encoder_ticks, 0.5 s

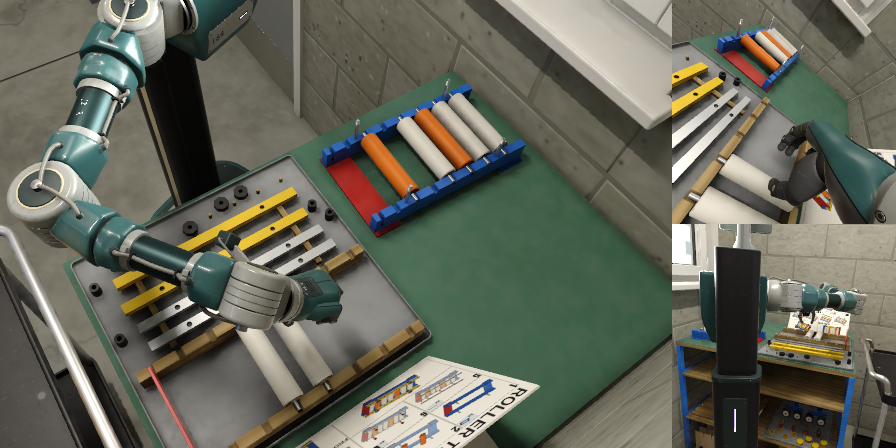R joints 80 68 -74 80 113 -78 -59, 541 -350 124, -3 -7 -100, 37 93 -7, 42, tips 15 18 124, 24 75 125, 6 76 126, -10 40 66, -21 39 60. Torso joints 637. Base. Camera 746 -657 1013, -25 45 -86, 83 55 5
2953,2824,1211,2953,3331,1156,1376,42,15,18,124,24,75,125,6,76,126,-10,40,66,-21,39,60,637,0,0,2048

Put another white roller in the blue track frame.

2927,2823,1174,2912,3335,1190,1316,42,15,19,124,24,76,125,6,76,126,-10,40,66,-21,39,60,637,0,0,2048
